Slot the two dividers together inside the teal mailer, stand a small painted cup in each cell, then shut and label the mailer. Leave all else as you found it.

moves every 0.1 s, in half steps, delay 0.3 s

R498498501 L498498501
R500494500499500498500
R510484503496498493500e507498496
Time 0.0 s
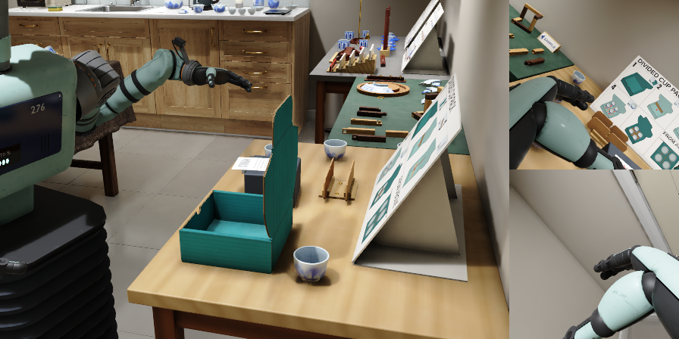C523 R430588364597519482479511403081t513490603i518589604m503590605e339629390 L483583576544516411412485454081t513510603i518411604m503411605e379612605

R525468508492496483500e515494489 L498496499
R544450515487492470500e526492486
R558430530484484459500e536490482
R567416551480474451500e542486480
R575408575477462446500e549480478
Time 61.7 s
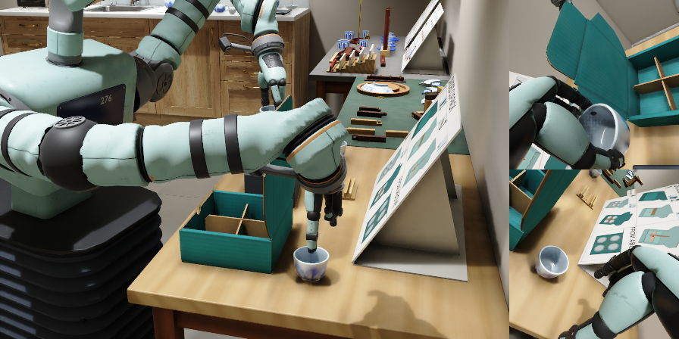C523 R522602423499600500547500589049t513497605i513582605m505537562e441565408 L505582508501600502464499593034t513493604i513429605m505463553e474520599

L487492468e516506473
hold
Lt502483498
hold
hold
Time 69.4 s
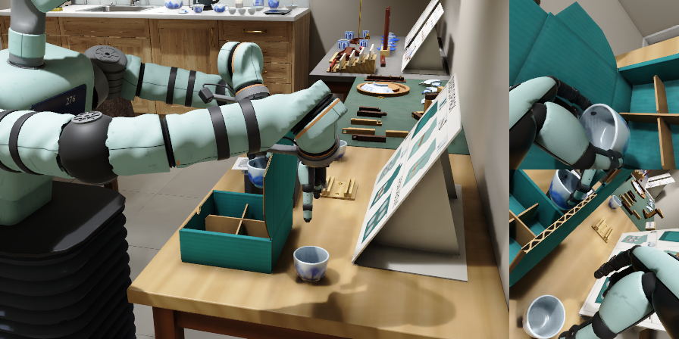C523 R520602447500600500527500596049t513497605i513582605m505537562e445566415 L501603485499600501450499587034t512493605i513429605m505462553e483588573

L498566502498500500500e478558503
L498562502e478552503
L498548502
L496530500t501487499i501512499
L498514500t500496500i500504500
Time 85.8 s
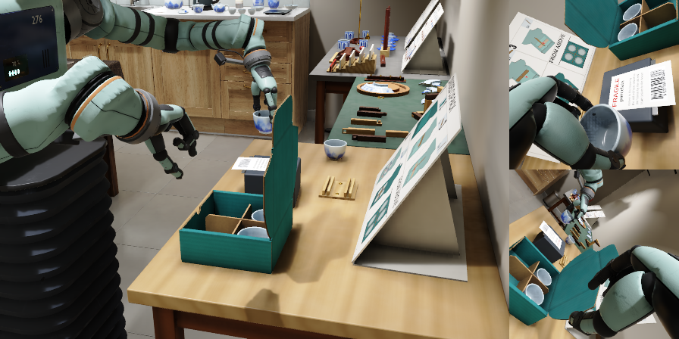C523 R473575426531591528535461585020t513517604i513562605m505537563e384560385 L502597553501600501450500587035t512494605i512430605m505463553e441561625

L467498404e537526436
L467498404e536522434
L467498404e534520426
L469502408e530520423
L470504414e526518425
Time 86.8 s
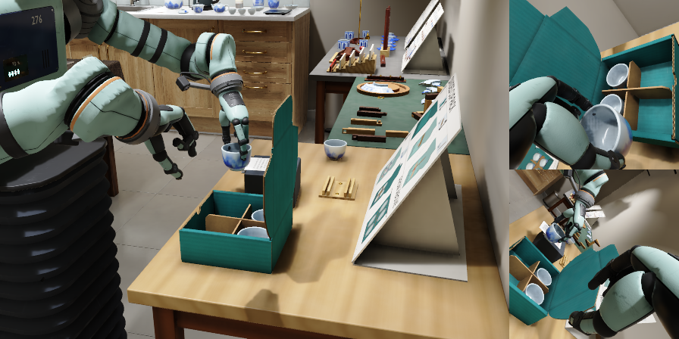C523 R473575426531591528536461585020t513517604i513562605m505537563e384560385 L487600501500600501450500587035t513494605i512430605m505463553e460573591

L489530477
L494520492
L498506500
hold
L498496502500500502500
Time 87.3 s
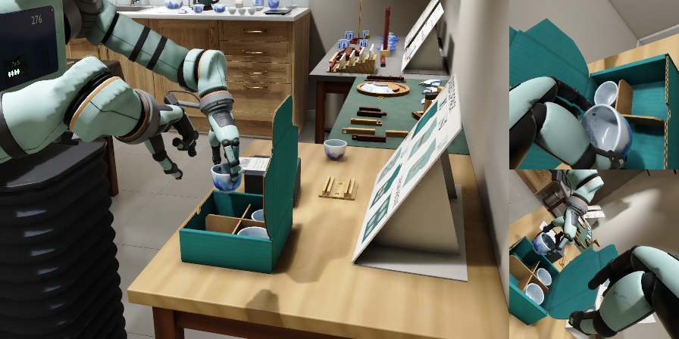C523 R473575426531591528535461585020t513517604i513562605m505537563e383560385 L483606489500600500450500587035t513494605i512430605m505463553e460577580

hold
hold
hold
hold
L500496504
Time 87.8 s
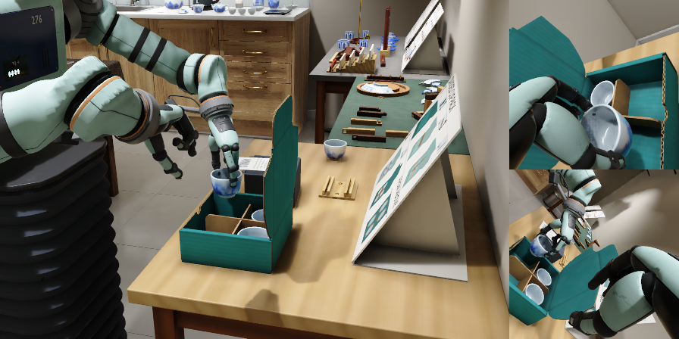C523 R473575426531591528535461585020t513517604i513562605m505537563e383560385 L483607488500600500450499587035t513494605i512430605m505463553e460578580

L500496506
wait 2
L498514500
L498532498
L498546498
L498552500
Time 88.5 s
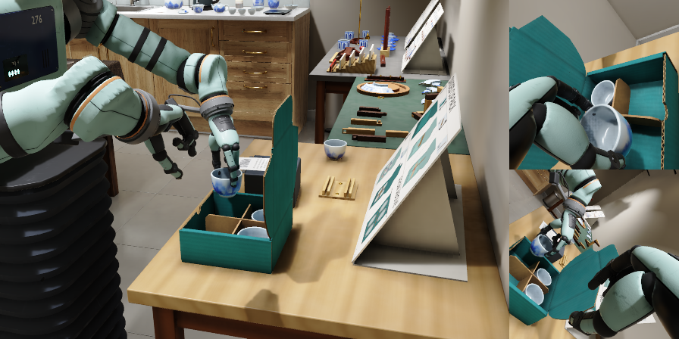C523 R473575426531591528535461585020t513517604i513562605m505537563e383560385 L483607489500600500450500587035t513494605i512430605m505463553e460578580

L500554502
L498548502
L498536504
L500522504t500487499i501513499
L498510502t500496500i500504500
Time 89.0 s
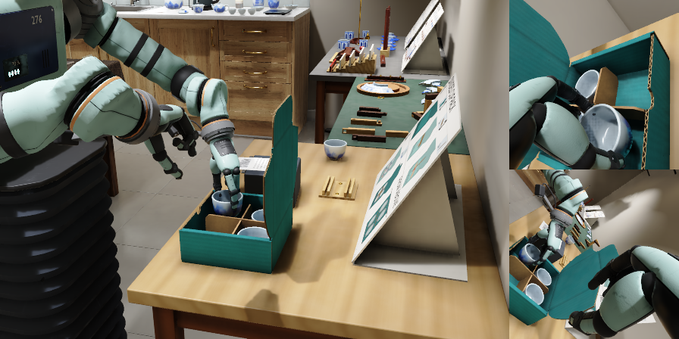C523 R473575426531591528535461585020t513517604i513562605m505537563e383560385 L483620488499600501450499587035t513494605i512430605m505463553e455584580

Lt500501500i500499500
Lt500501500i500499500
Lt500502500i500498500
Lt500502500i500498500
Lt500504500i500495500m500500501
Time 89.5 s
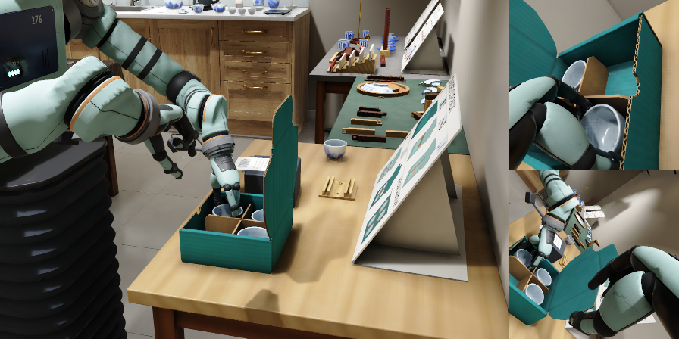C523 R473575426531591528535461585020t513517604i513562605m505537563e383560385 L483626488500600500450499587036t512495604i512429605m505463553e453586580

Lm500501505
Lt500501500m500501506
Lm500501506
Lm500500505
hold
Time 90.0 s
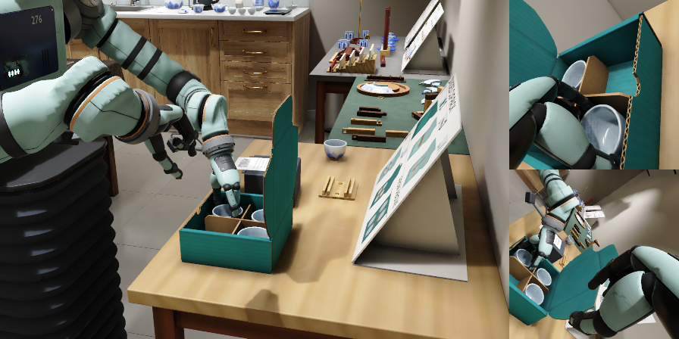C523 R473575426531591528535461585020t513517604i513562605m505537563e383560385 L483626488500600500450499587042t512499604i512424605m505463554e453586580

hold
R512498507502494494500 L498476502
R526500509505486488500 L500450504t500503500i500497500
R537500512507478482500 L505426510500496500500t500504500i500496500
R543502514509476480500 L511412521500490500500
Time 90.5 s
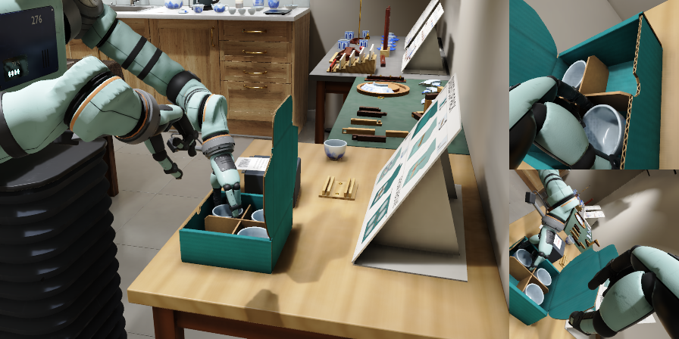C523 R473575426531591528535461585020t513517604i513562605m505537563e383560385 L483626488500600500450499587043t512499604i512423605m505464562e453586580

R545502516509476480500 L526422547500484502500
R545502516509474478500 L540438570500478502500
R543504516509474478500 L550456583500478502500
R541504516509476480500 L555468589500482500500e495478558
R537506516507476480500e571500556 L557478591500484500500
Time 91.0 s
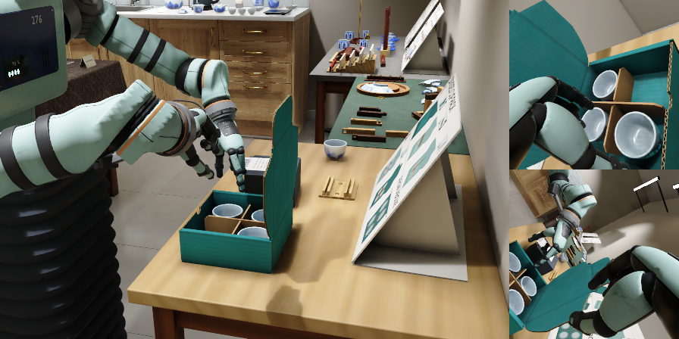C523 R484576429537583542512451586020t513517604i513562605m505537563e397566392 L487608493500600500444500583049t512503604i512419605m505464562e459578584

R529510516507476480500e569498560 L557484591502484500500
R517512517505478484500e555494551 L557486589502484500500
R509510515505484488500e540492538 L557490589500484500500
R504504508502492494500e523492523 L557492589500484500500
L557494589502486500500
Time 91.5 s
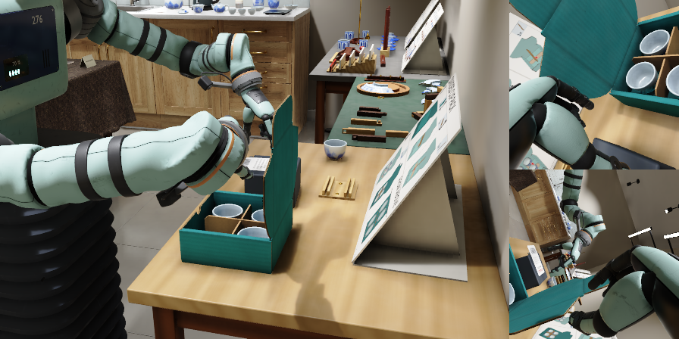C523 R495578433539570559481444580020t513517604i513562605m505537563e415567406 L502600517499600500430499572049t512503604i512419605m505464562e457571600

L557498589502486498500
L557502589500484498500
L557502589500484498500
L557506589502484500500
L558510587502484500500
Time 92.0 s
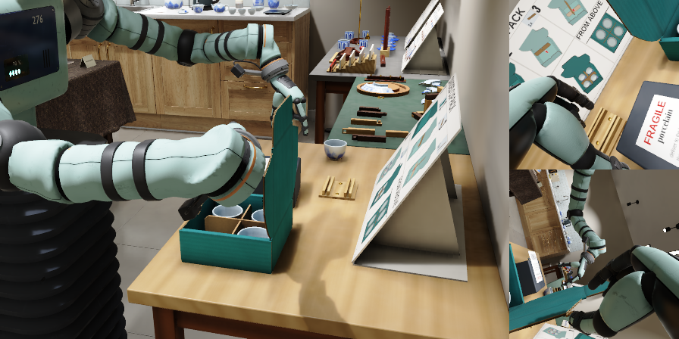C523 R496580436538567564471443577020t513517604i513562605m505537563e420566411 L518599542498600500421499561049t512503604i512419605m505464562e453566611

L558514587500482498500
L556518585500480498500
L554524583502480498500
L550532579502478498500
R496498500 L546538573502476496500
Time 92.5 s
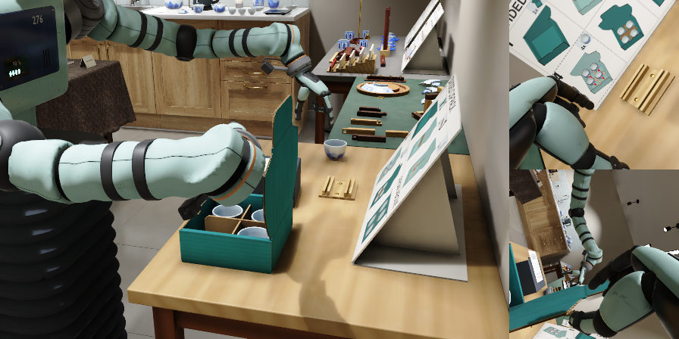C523 R496580436538567563472443577020t513517604i513562605m505537563e420566411 L534602566498600499413499548049t512503604i512419605m505464562e451563615

L535536554502480496500
L522530533502484498500
L509514515
hold
hold
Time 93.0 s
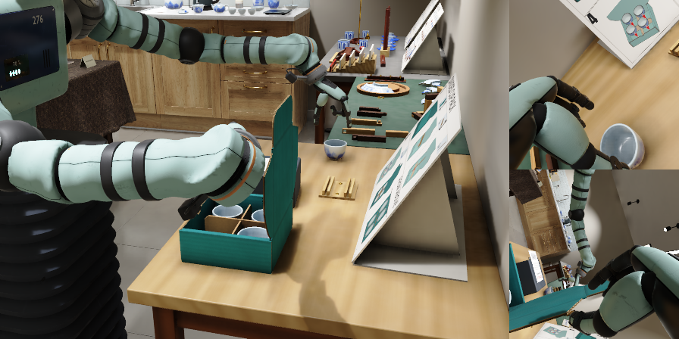C523 R496580436538567563472443577020t513517604i513562605m505537563e420567411 L548612587499600499405499530049t512503604i512419605m505464562e454565610

hold
hold
hold
L498496496
hold
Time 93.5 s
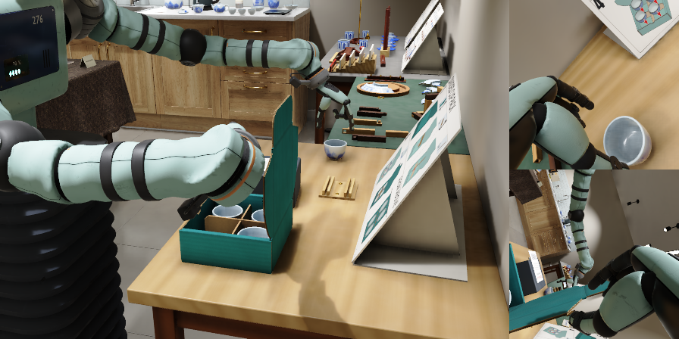C523 R496580436538567563472443577020t513517604i513562605m505537563e420567410 L549614589500600500404500527049t512503604i512419605m505464562e455565608

L496496498
hold
hold
L498510500
L498528500
L498540500
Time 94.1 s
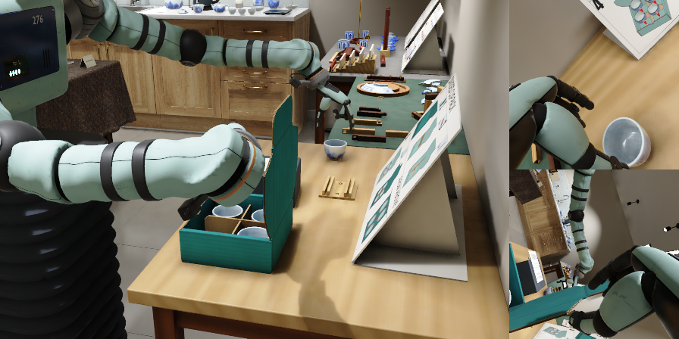C523 R496580436538567563472443577020t513517604i513562605m505537563e420567411 L549614589500600500404500527049t512503604i512419605m505464562e455565608

L498544500t500497500i500502500
L496536498t500492500i500508500
L496526500t500488500i500511500
L496512500t500489500i500511500
Lt500496500i500503500
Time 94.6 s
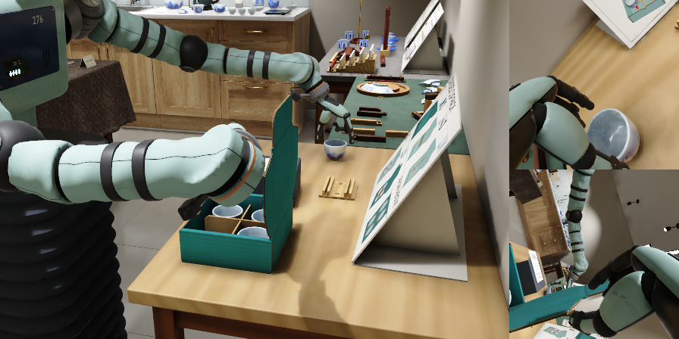C523 R496580436538567563472443577020t513517604i513562605m505537563e420567411 L549624589499600500404499527047t512502605i512420605m505464562e455569605

Lt501492500i501508500m500500498
Lt501486499i501514499m500500497
Lt501485499i501516499
L498496498t501483498i502517498m500500497
Lt501483498i502518498m500500497
hold
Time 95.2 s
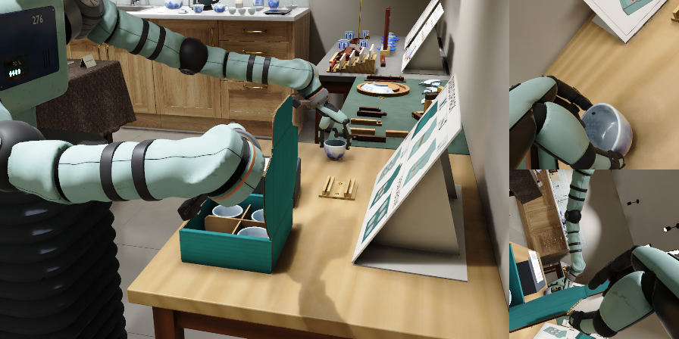C523 R496580436538567563472443577020t513517604i513562605m505537563e420567411 L549627589500600500404500527034t513493605i512428605m505463561e455570604

Li501517498m500500497
hold
L496492500
L496478500m500500498
L496458500
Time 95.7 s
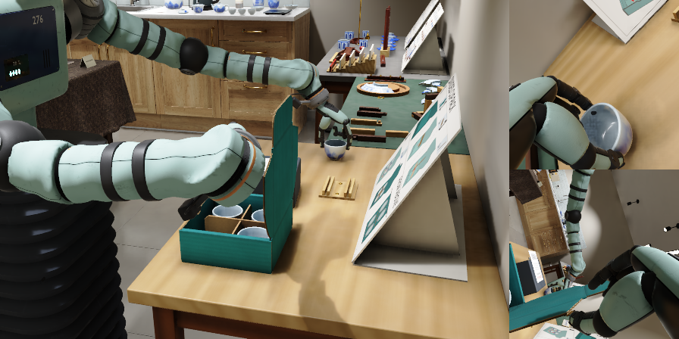C523 R496580436538567563472443577020t513517604i513562605m505537563e420567411 L549627589500600500404500527034t513492604i513429605m505463556e456570603

L492438494500502500500
L485424483500508498500
L468424458500516498500m500499499
L453434435498522498500
L446448423498522500500
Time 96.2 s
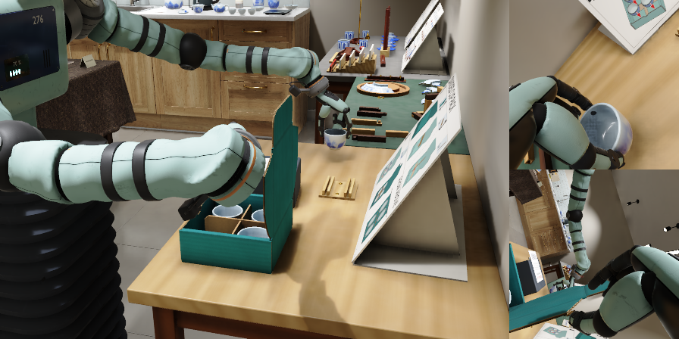C523 R496580436538567563472443577020t513517604i513562605m505537563e420567411 L549617588500600500404500528034t513492604i513429605m505463554e455568607

L444460417500520500500
L443468411500518500500
L443472409498516502500
L443476409498514502500
L441478409500514500500
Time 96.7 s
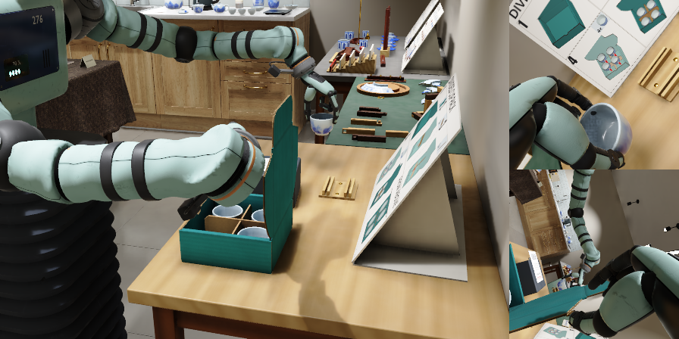C523 R496580436538567563472443577020t513517604i513562605m505537563e420566411 L537603569503600501411502545034t513492604i513429605m505462553e451564615

L441480409500514500500
L443484409500514502500
L443486407498514502500
L443488407498512500500
L443490407500512500500
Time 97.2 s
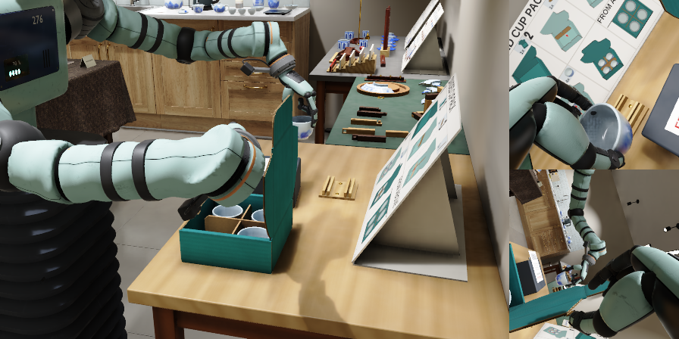C523 R496580436538567563472443577020t513517604i513562605m505537563e420566411 L522598544503600501417502556034t513492604i513429605m505462553e452565613

L443492409500512502500
L443492409500512502500
L443494409500512500500e519518437
L443498409498514500500
L443500411498514502500
